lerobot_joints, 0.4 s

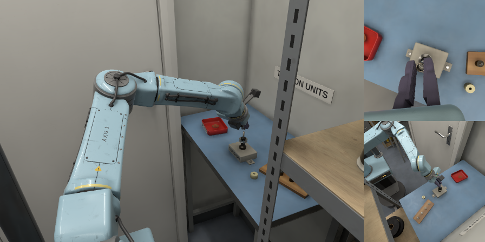R joints -79 71 -74 90 87 53 116, 590 439 132, 55 31 -78, 49 -87 0, 12. Torso joints 524. Camera 126 -249 609, 28 83 -49, 94 -35 -5
{"j1.pos": -79.4, "j2.pos": 71.3, "j3.pos": -73.7, "j4.pos": 90.3, "j5.pos": 86.9, "j6.pos": 52.8, "j7.pos": 115.7, "grip.pos": 16, "t1.pos": 524.5}

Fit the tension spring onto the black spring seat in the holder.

{"j1.pos": -78.8, "j2.pos": 72.9, "j3.pos": -73.8, "j4.pos": 89.0, "j5.pos": 88.1, "j6.pos": 53.0, "j7.pos": 115.9, "grip.pos": 0, "t1.pos": 523.9}
